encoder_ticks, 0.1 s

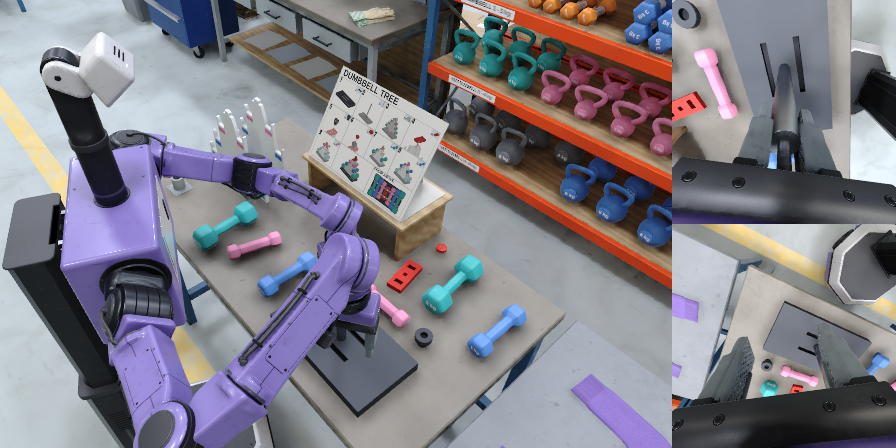R joints 147 79 58 110 -18 -141 28, 409 -390 402, 0 0 -100, -84 54 0, 66. L joints 76 -13 113 64 -64 -136 -148, 476 -140 255, 0 1 -100, -100 -1 0, 26. Torso joints 820. Base. Camera 243 -871 1181, 21 69 -70, 95 -30 -1
3716,2950,2710,3300,1840,449,2364,66,2913,1901,3337,2773,1320,501,364,26,820,0,0,2048

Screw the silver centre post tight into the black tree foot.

3715,2949,2710,3299,1840,450,2362,66,2892,1891,3364,2774,1297,476,237,14,819,0,0,2048
